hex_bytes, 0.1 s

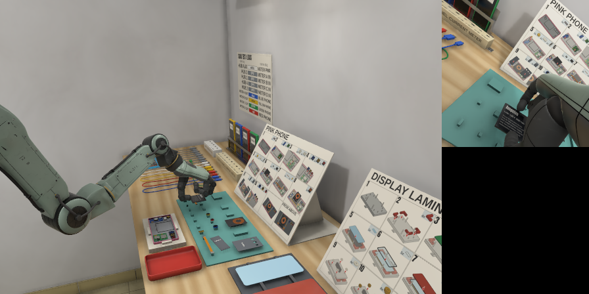R -112 556 1184, 3 100 2, 96 -3 28, 27, tips 22 25 129, 22 87 131, 8 53 78, -14 51 69. Camera 603, -2 29 96, 100 5 0

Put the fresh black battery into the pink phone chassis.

74B7177FA80480A80EE78800800800800800800800800800800800800
